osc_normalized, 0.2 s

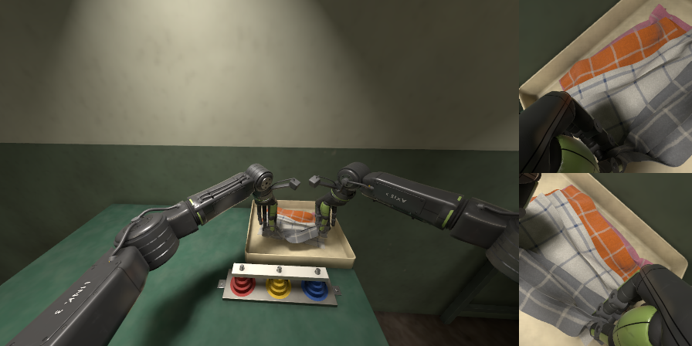R 578 -192 880, -33 8 -94, 94 14 -31, 0, tips 18 42 125, 22 54 127, 7 53 127, -12 47 122, -28 49 110. L 591 -26 865, -32 -8 -94, -94 16 31, 0, tips 17 -33 124, 21 -48 125, 5 -46 125, -12 -47 122, -27 -49 109. Base. Camera 116 2 1308, 90 4 -44, 4 -100 0

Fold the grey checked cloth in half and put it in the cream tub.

[0.067, -0.003, 0.062, 0.009, -0.052, -0.012, 1.00, 0.000, 0.000, 0.000, 0.000, 0.000, 0.000, 0.000, 0.000, 0.000, 0.000, 0.000, 0.000, 0.000, 0.000, 0.000, 0.057, -0.006, 0.048, -0.005, -0.048, 0.001, 1.00, 0.000, 0.000, 0.000, 0.000, 0.000, 0.000, 0.000, 0.000, 0.000, 0.000, 0.000, 0.000, 0.000, 0.000, 0.000, 0.000, 0.000, 0.000]
